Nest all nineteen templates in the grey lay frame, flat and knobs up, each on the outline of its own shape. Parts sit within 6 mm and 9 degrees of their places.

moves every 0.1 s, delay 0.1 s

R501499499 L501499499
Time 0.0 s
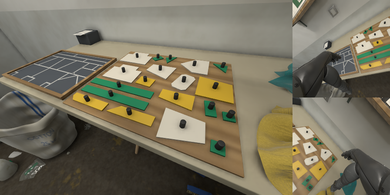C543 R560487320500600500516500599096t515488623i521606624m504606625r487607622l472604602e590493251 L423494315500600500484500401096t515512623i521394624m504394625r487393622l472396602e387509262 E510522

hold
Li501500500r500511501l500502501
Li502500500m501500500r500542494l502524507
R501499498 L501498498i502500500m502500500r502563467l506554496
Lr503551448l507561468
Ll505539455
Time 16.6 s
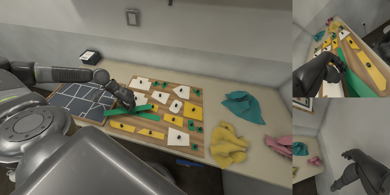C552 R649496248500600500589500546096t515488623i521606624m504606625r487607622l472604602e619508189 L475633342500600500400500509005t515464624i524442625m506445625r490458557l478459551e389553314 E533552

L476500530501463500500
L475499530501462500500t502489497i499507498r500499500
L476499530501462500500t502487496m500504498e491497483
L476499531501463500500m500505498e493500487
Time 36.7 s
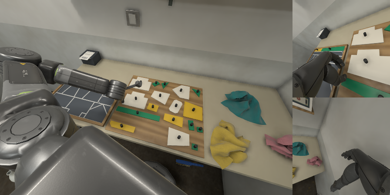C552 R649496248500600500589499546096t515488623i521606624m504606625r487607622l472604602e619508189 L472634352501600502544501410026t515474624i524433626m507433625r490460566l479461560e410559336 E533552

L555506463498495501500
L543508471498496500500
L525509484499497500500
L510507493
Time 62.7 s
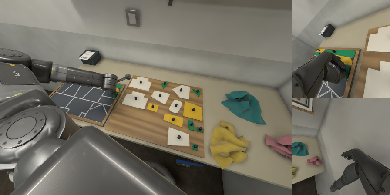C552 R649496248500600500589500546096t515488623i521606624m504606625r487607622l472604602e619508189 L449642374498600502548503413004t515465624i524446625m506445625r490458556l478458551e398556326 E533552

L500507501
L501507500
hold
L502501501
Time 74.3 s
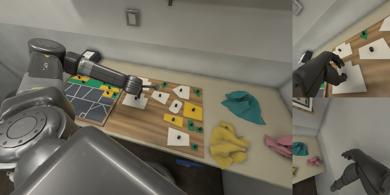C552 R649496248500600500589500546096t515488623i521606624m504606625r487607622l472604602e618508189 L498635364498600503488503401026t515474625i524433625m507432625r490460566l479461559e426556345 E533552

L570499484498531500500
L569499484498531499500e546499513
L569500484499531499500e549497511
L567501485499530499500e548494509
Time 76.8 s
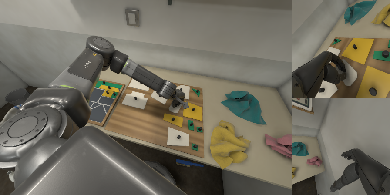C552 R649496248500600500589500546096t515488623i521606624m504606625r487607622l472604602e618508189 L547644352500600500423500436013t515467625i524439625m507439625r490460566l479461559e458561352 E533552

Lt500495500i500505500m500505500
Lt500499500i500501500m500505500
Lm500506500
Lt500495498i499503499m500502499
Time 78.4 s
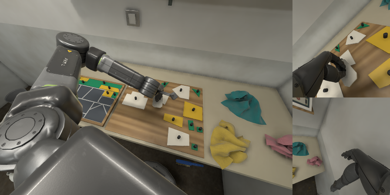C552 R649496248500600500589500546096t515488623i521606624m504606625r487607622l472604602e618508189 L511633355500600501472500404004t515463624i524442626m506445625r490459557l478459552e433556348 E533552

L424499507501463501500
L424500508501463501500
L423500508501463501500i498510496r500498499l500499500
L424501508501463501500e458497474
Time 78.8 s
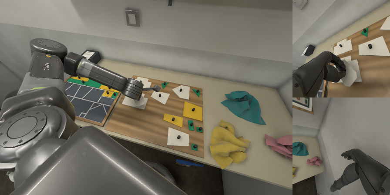C552 R649496248500600500589500546096t515488623i521606624m504606625r487607622l472604602e618508189 L483634358499600501520502402004t515463624i524442626m506445625r490458556l478459551e415557340 E533552

L423501508501462501500e459496471
L425500507501463501500e462494470
L426500507501464501500
L430502508501466500500
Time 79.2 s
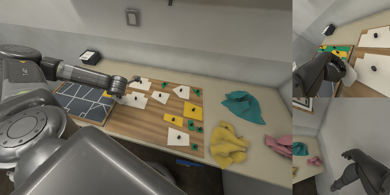C552 R649496248500600500589500546096t515488623i521606624m504606625r487607622l472604602e619508189 L455634361498600502563503422004t515463624i524443626m506445625r490457555l478458551e401555328 E533552

L442511506500471500500
L459518504500479501500
L479519503500490501500
L492515502500496501500
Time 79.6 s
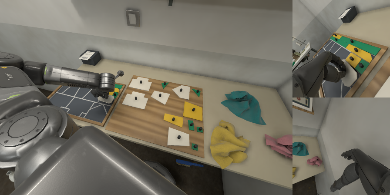C552 R649496248500600501589499546096t515488623i521606624m504606625r487607622l472604602e619508189 L438639362497600502583503444004t515463624i524443626m506445625r490457555l478458551e396556322 E533552

hold
hold
L501500500
hold
hold
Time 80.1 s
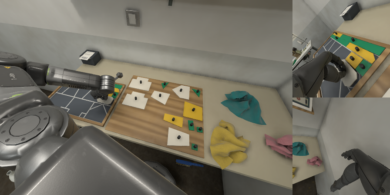C552 R649496248500600500589500546096t515488623i521606624m504606625r487607622l472604602e619508189 L437641363497600502583503445004t515463624i524443626m506445625r490457555l478458551e396556323 E533552

hold
L501499500
L502499501
hold
L502499501
hold
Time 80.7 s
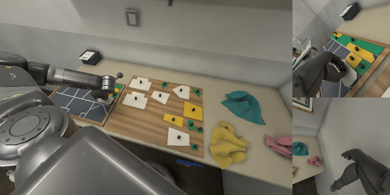C552 R649496248500600500589500546096t515488623i521606624m504606625r487607622l472604602e619508189 L438641363497600502583503445004t515463624i524443626m506445625r490457555l478458551e396556324 E533552

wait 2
L500501498500498500500
L500502497501497500500
L500505497
L500506499500499500500
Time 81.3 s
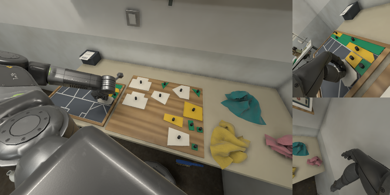C552 R649496248500600500589500546096t515488623i521606624m504606625r487607622l472604602e619508189 L438642362497600502585504447004t515463624i524443626m506445625r490457555l478458551e397556324 E533552

L501506501
L502504502
L503502502
L502501502
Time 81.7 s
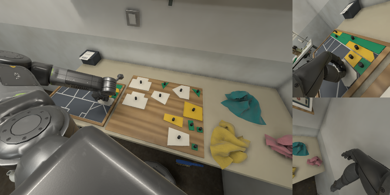C552 R649496248500600500589500546096t515488623i521606624m504606625r487607622l472604602e619508189 L438644362497600502585504447004t515463624i524443626m506445625r490457555l478458551e398557326 E533552

L502500502
hold
hold
Li497511496
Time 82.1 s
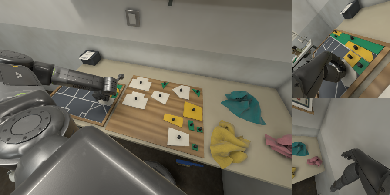C552 R649496248500600500589500546096t515488623i521606624m504606625r487607622l472604602e619508189 L439644363497600502585504447006t515464625i525442626m506444626r490457555l478458551e399557326 E533552

hold
Lt501493498i499505498m500502499
Lt501500500i501500500m500501500
L500501500t500501500i500499500m500499500
Lt500501500i500498500m500498500
Lt500502500i499498500m500497500
Lt500503500i500497500m500497500
L501496501t500509500i499492500m500490500r500502504l501502502
L502490501t500511500l500501503
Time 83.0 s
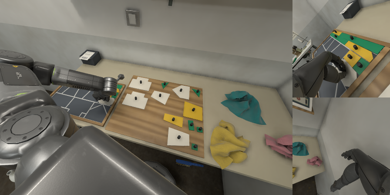C552 R649496248500600500589500546096t515488623i521606624m504606625r487607622l472604602e619508189 L438645363497600502585504447011t515466624i524439626m506441625r490457556l478458551e399557326 E533552

L511482502500502500500t500508500r500502507l501502505
L527474503500507500500t500502500i500499500r500500504l500501503
L547475506500512501500t500499500r500500503
L564483508499517501500r500500502l500500502e536499534
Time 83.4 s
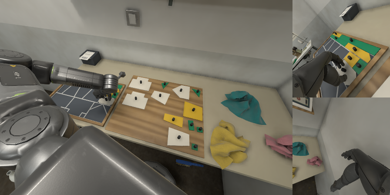C552 R649496248500600500589499546096t515488623i521606624m504606625r487607622l472604602e619508189 L445637363497600502582503443027t515475625i524432626m506433625r490459562l478460556e401556329 E533552

L574494510499519500500e551500541
L577498510499520500500r500500502
L578499510499520500500r500500502l500500502
L578499509499521499500
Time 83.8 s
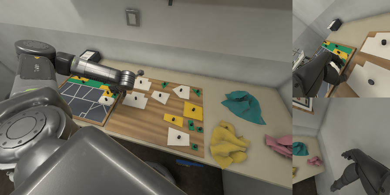C552 R649496248500600500589500546096t515488623i521606624m504606625r487607622l472604602e618508189 L472635367497600502566503425026t515474625i524433626m506433625r490459564l478460558e421556343 E533552

L578500509499521499500r500501501
L577500509499521499500l501501501e560500519
L577499509500520499500
L577499509500520499500
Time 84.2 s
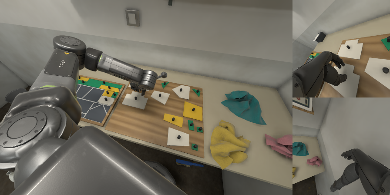C552 R649496248500600500589500546096t515488623i521606624m504606625r487607622l472604602e618508189 L501635370497600501543502410026t515474625i524433626m506433625r490460566l479461560e443557351 E533552

L577499509500520499500
L577499509499521499500e555501502
L577499509499521499500e555501498
L576499510500521499500e556503494
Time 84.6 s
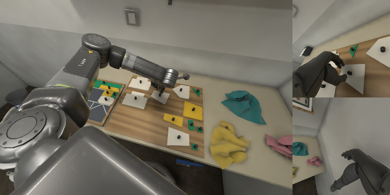C552 R649495248500600500589500546096t515488623i521606624m504606625r487607622l472604602e618508189 L530634374498600500518501402026t515474625i524433626m506433625r490460566l479461560e464558352 E533552

L576499510500520498500e553506491
L575499510500520498500e553506487
L575499509500520498500e555508483
L575498510500521499500e557510477
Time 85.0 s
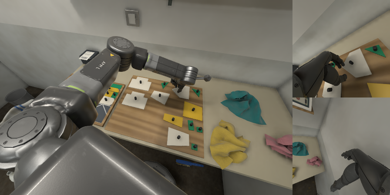C552 R649496248500600500589500546096t515488623i521606624m504606625r487607622l472604602e618508189 L560635377498600499491499400026t515474625i524433626m506433625r490460566l479461560e485560347 E533552

L569502509500519499500e555515472
L558506508501516498500e550517469
L540509506501511498500
L520509504
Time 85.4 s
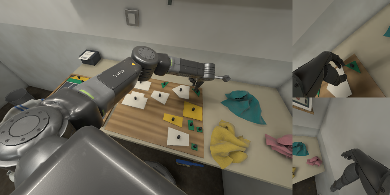C552 R649496248500600500589500546096t515488623i521606624m504606625r487607622l472604602e617508189 L585637380499600499468499405026t515474625i524433626m506433625r490460566l479461560e504566336 E533552

L505506502
L498502502501500499500
hold
hold
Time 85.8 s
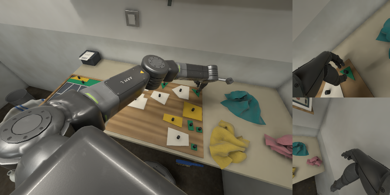C552 R648496248500600500589500546096t515488623i521606624m504606625r487607622l472604602e618508189 L588639381500600500465500406026t515474625i524433626m506433625r490460566l479461560e507568335 E533552

hold
hold
hold
L497499499
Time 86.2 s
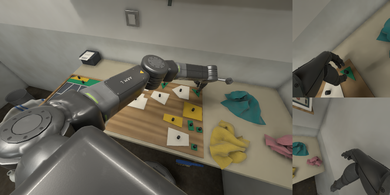C552 R649496248500600500589500546096t515488623i521606624m504606625r487607622l472604602e618508189 L588639381500600500465500406026t515474625i524433626m506433625r490460566l479461560e507568335 E533552

L496499499
hold
hold
hold
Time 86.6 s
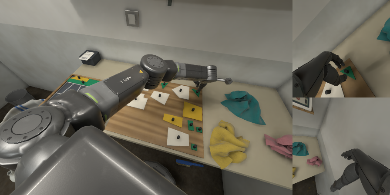C552 R649496248500600500589500546096t515488623i521606624m504606625r487607622l472604602e618508189 L588639381500600500465500406026t515474625i524433626m506433625r490460566l479461560e506568335 E533552

L500506499t500498500i500503500m500502500
L500513499t500494500i500507500m500505500
L500517498m500505500
L499512500t500495500i500507500m500505500e503514494
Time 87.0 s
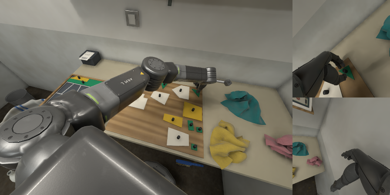C552 R649496248500600500589500546096t515488623i521606624m504606625r487607622l472604602e618508189 L588643381500600500465500406017t515470625i524438626m506437625r490460566l479461560e507571333 E533552

L499506500t500495500i500507500m500505500
Lt500495500i500507500m500505500
Lt500495500i500507499m500506500
Lt500500499i499503499m500506500
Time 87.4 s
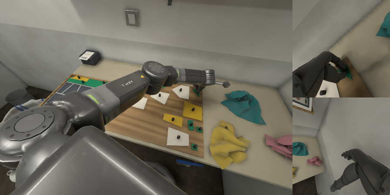C552 R648496248500600500589500546096t515488623i521606624m504606625r487607622l472604602e618508189 L588645381500600500465500406007t515466625i525445626m506442626r490460566l479461560e507573333 E533552

Lt500496499i499504499m500502499
Lt501489496i498505498m500502497r500500499l500499498
Lt502485496i499506498m500502497r500500497l501500497
L499497499t502487496m499504498l501500497
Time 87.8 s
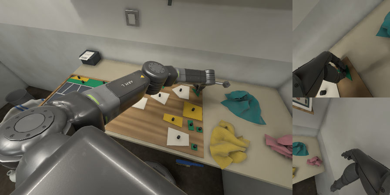C552 R649496248500600500589500546096t515488623i521606624m504606625r487607622l472604602e617508189 L588645381500600500465500406005t514465624i524446626m507443625r490460565l479461558e507573333 E533552

L499492499t502489497r500500497l501500497e497501501
L497485499m499506498r500500497e493498506
L487475498i498506498l500500498
L475469495r500500497l500500498
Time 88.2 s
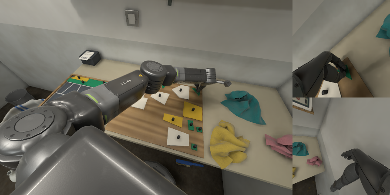C552 R648496248500600500589500546096t515488623i521606624m504606625r487607622l472604602e617508189 L587640381500600500465500406004t515464624i525446626m506443625r491460561l479461555e504571336 E533552

L456474491500499500500t502489497i498506498l500500498
L441486487500498500500t502487496i498507497m500507497r500500497l500499498
L430496485t502486495i498508497r499499498l500499498e432490528
L426499484500498500500
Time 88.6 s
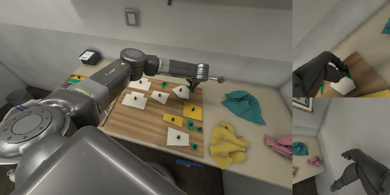C552 R648496248500600500589500546096t515488623i521606624m504606625r487607622l472604602e618508189 L568633376500600501467501406004t515464624i524447626m506443625r490460558l479460553e482566348 E533552

L425500484r500499499l500499499
L426500483499498500500
L425500483499498501500r500499499l500499499
L425500483500498501500e433494497
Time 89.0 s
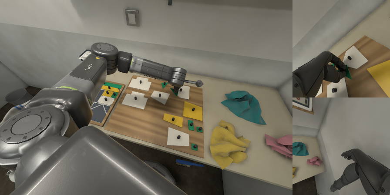C552 R649496248500600500589500546096t515488623i521606624m504606625r487607622l472604602e618508189 L538633370501600502469502405004t515464624i525447626m506443625r490459557l478459551e456565351 E533552

L424500484500498501500e432492492
L424501484500498500500r499498499e431492486
L425501484499498500500e430493480
L425500483499497500500e430493473
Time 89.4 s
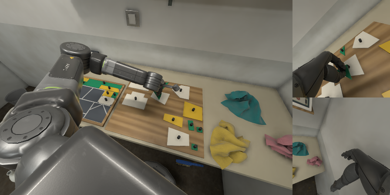C552 R649496248500600500589500546096t515488623i521606624m504606625r487607622l472604602e618508189 L514634365501600503471503404004t515464624i525447626m506443625r490457556l478458551e430562347 E533552

L425500483e431490466
L426500483500498500500
L426500484500498500500
L428500484500498500500
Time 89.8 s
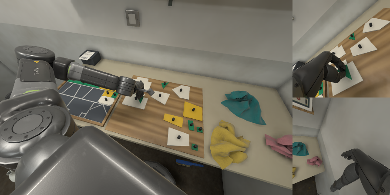C552 R649496248500600500589500546096t515488623i521606624m504606625r487607622l472604602e618508189 L486634358501600503474503403004t515464624i525447626m506443625r490457556l478458551e404558331 E533552

L428500484500498501500
L427500484500498501500
L429500485501498500500
L431502486501498500500e467476426
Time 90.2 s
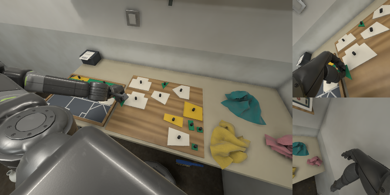C552 R649496248500600501589500546096t515488623i521606624m504606625r487607622l472604602e619508189 L456634351501600504477504403004t515464624i525447626m506443625r490457556l478458551e385551306 E533552

L444510488500498500500e479482444
L459517492e491493467
L479520496
L491516500
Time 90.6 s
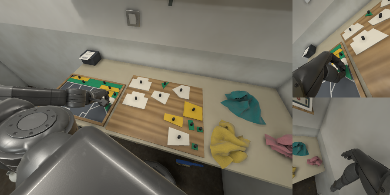C552 R649496248500600501589499546096t515488623i521606624m504606625r487607622l472604602e619508190 L442639349501600503478504402004t515464624i525447626m506443625r490457556l478458551e380547291 E533552

L499509501
hold
Lm500508496
L501499500
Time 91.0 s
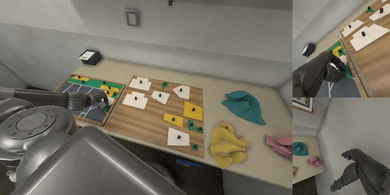C552 R649496248500600500589500546096t515488623i521606624m504606625r487607622l472604602e619508189 L441641348501600503478503402004t515464624i525447626m506443625r490457556l478458551e380547291 E533552

hold
Lt501491497i498506497m500506497
hold
L502500502i498505498
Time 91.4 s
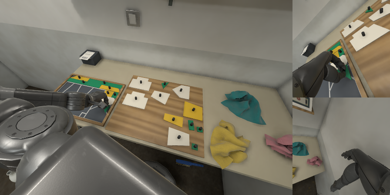C552 R649496248500600501589499546096t515488623i521606624m504606625r487607622l472604602e619508189 L441641348501600503478503402004t515465624i524447625m506443625r490457556l478458551e380547291 E533552

L503500502
L503500502
hold
hold
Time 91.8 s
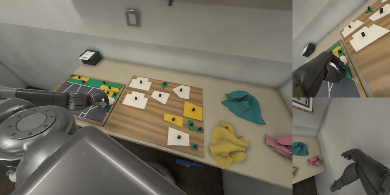C552 R649496248500600501589499546096t515488623i521606624m504606625r487607622l472604602e619508189 L442641349501600503478503402004t515465624i524447626m506443625r490457556l478458551e380548292 E533552

hold
L501501501500499500500
L501502501
L501505501
L501507501
L501507501
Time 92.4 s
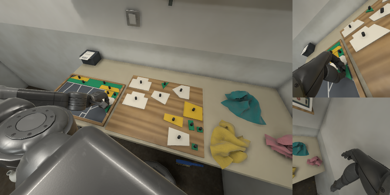C552 R649496248500600501589499546096t515488623i521606624m504606625r487607622l472604602e619508189 L442643349501600503479503402004t515465624i524447626m506443625r490457556l478458551e380549294 E533552

L502504502
L502502502
L503501502
L503500502
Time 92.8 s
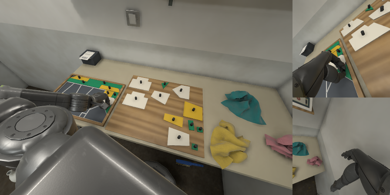C552 R649496248500600501589499546096t515488623i521606624m504606625r487607622l472604602e619508189 L442644349501600503479504402004t515464624i524447626m506443625r490457556l478458551e381549295 E533552

hold
hold
hold
Lt501492498i499504499m500504498
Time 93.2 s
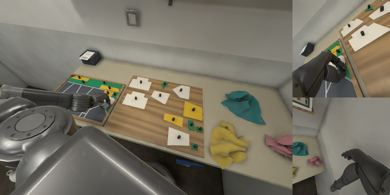C552 R649496248500600501589499546096t515488623i521606624m504606625r487607622l472604602e619508189 L443644349501600503479504402005t515465624i524447626m507443625r490457556l478458551e381550296 E533552

L500501501t500497499i500501499m500501499
Lt500501500i500499500m500499500
Lt500501500m500499500
Lt500502500i500498500m500498500
L501499501t500503500i500497500m500497500
L501494501t500506500i500492500m500494500r500501501l500501501
L505487502t500511500i499487500m500492500r500501502
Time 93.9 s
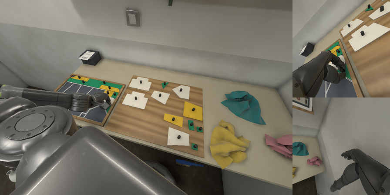C552 R649496248500600501589499546096t515488623i521606624m504606625r487607622l472604602e619508189 L443644349501600503479503402011t514468624i525443626m507440625r490457556l478458551e381549296 E533552

L519477506500499500500t501506500i499490500m500494500r500502506l501502505
L536472511500498500500t501502500r500501504l501501504
L555478516500497500500i500499500r501502504l501502504
L568489520499497500500t500499500r501502503l500500504
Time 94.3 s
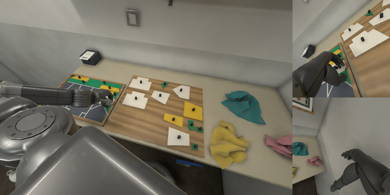C552 R649496248500600501589499546096t515488623i521606624m504606625r487607622l472604602e619508190 L451636352501600504481504402027t515474624i524432626m507433625r490459561l479460555e384551303 E533552

L577497523499497500500r500501503l500500504
L578499524499497501500
L577499523500496501500r500500502e570514571
L576499521500496500500r500499502e575509560
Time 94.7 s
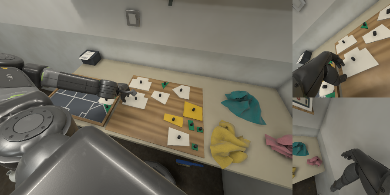C552 R649496248500600500589500546096t515488623i521606624m504606625r487607622l472604602e619508189 L479635360501600502485502401026t515474624i524432626m507433625r490461564l478461559e405558332 E533552

L576499521500496500500
L577499521499497500500
L577499522499497500500
L577499522500497500500
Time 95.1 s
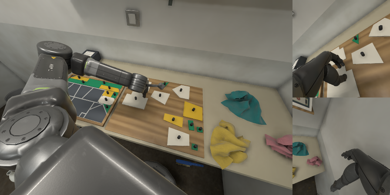C552 R649496248500600500589500546096t515488623i521606624m504606625r487607622l472604602e618508189 L508635368500600501490501400026t515474624i524432626m507433625r490460566l478461560e434561348 E533552

L576499522500496500500e577506514
L576499521500496500500e577505507
L575499521500497499500e576504500
L573500521500497499500
